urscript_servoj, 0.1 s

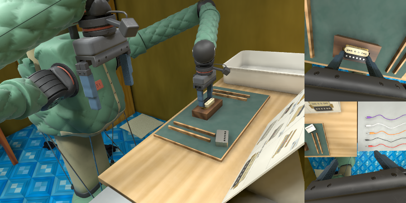R joints 130 70 -97 118 -63 110 -128, 560 -400 329, 0 0 -100, 0 -100 0, 110. L joints 112 41 -108 124 102 -78 67, 612 95 63, 0 0 -100, -21 -98 0, 66. Torso joints 467. Camera 866 -745 515, -47 76 -45, 88 46 -13
servoj([2.2763, 1.2288, -1.6988, 2.0584, -1.1000, 1.9236, -2.2413]) # right
rq_move(0) # right
servoj([1.9593, 0.7178, -1.8864, 2.1623, 1.7774, -1.3660, 1.1691]) # left
rq_move(102) # left
set_torso([0.467])

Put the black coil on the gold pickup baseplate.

servoj([1.9593, 0.7173, -1.8868, 2.1621, 1.7778, -1.3672, 1.1687]) # left
rq_move(68) # left
